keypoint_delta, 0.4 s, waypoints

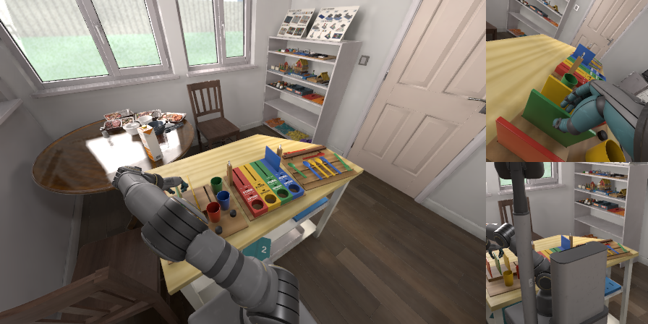R -266 535 471, -7 97 25, 89 -5 46, 22, tips 13 22 105, 18 57 106, 4 56 105. Base. Head -33 39. Camera 661, 0 63 77, 100 0 0

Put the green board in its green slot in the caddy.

R499500501511500505490501494t501511500i500490500m500489500 B500500500
